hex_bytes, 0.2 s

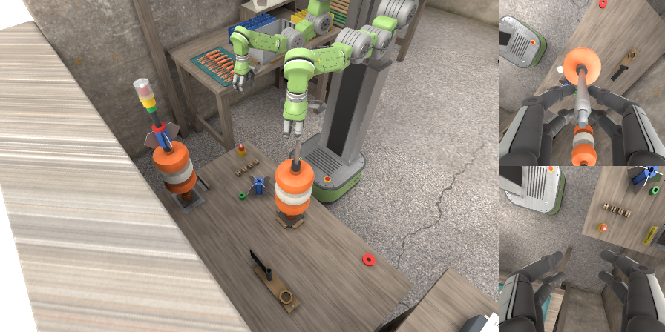R -71 846 1215, -1 100 0, -54 0 -84, 54, tips 18 -35 146, 18 35 147, -18 34 147, -18 -35 146. L 112 676 693, 1 100 0, -28 0 -96, 17, tips 18 15 145, 18 -17 145, -18 -7 142, -18 10 143. Base. Camera 1235, -4 77 64, 100 6 0

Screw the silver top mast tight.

8008008008008008009188008008008008008008008008008008008008168617FE8048052ABD828008108048007F48078007BB81280083981A800800800
